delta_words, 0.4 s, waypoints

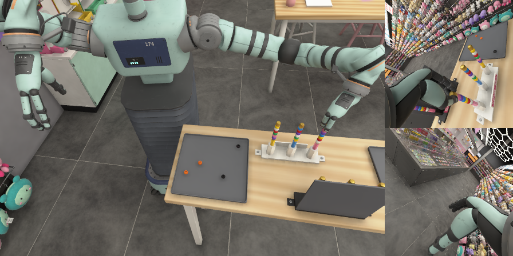R -323 342 348, 0 100 0, -3 0 -100, 81, tips 13 -10 103, 18 89 104, 3 90 105. L 356 603 461, 0 100 0, 67 0 74, 6, tips 12 -29 104, 20 -47 106, 4 -48 105. Base. Camera 1592, -7 78 62, 100 9 0

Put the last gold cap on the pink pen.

R right 0 L near 1 ccw 9 open 2t500501500i500498500m500499500 B500500500
